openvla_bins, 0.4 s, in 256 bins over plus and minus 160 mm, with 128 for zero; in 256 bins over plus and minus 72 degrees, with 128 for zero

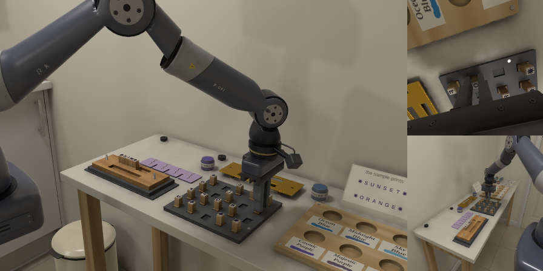R 129 154 887, -1 94 35, -61 28 -74, 13. Camera 493, 1 -93 -36

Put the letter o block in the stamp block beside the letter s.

128 121 126 128 128 128 15
